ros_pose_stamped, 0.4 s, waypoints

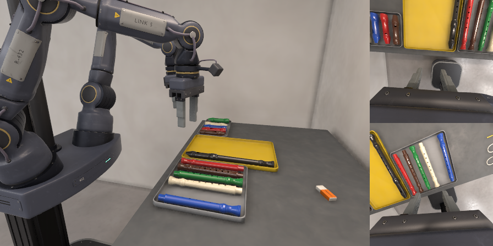R 499 7 215, 0 0 -100, -27 -96 0, 53. L 385 275 196, 10 0 -100, -1 -100 0, 44. Camera 661 -582 401, -26 92 -30, 96 28 0
right_pose: {position: {x: 0.4991, y: 0.0072, z: 0.2149}, orientation: {x: 0.991, y: -0.135, z: 0.000, w: 0.001}}
right_gripper: {position: 0.0531}
left_pose: {position: {x: 0.3848, y: 0.2755, z: 0.1958}, orientation: {x: 0.999, y: -0.007, z: 0.048, w: 0.001}}
left_gripper: {position: 0.0444}

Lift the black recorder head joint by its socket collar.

right_pose: {position: {x: 0.5905, y: -0.0154, z: 0.1789}, orientation: {x: 0.934, y: -0.356, z: 0.000, w: 0.001}}
right_gripper: {position: 0.0419}
left_pose: {position: {x: 0.5018, y: 0.2073, z: 0.1051}, orientation: {x: 0.989, y: -0.020, z: 0.143, w: 0.005}}
left_gripper: {position: 0.0362}
